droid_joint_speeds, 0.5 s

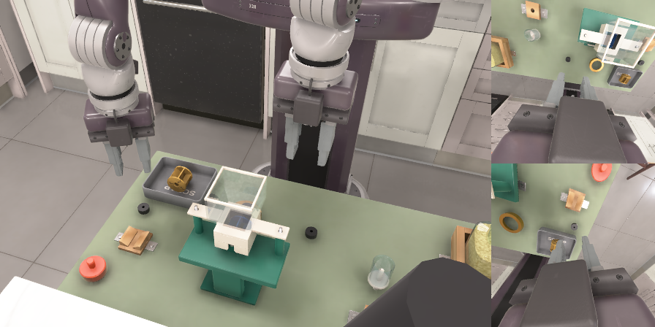R joints 3 32 39 86 0 24 -30, 444 -210 131, -1 0 -100, 46 -89 -1, 34. L joints -18 24 24 100 0 31 17, 425 74 222, 1 0 -100, -1 -100 0, 33. Torso joints 676. Base. Camera 902 146 647, -69 -24 -69, -32 95 -1

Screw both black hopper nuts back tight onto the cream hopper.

[0.01, 0.21, 0.08, -0.10, -0.03, -0.20, 0.68, 0.64, 0.04, 0.40, 0.29, -0.10, 0.01, -0.60, -0.03, 0.65, 0.000, 0.000, 0.000, 0.000]
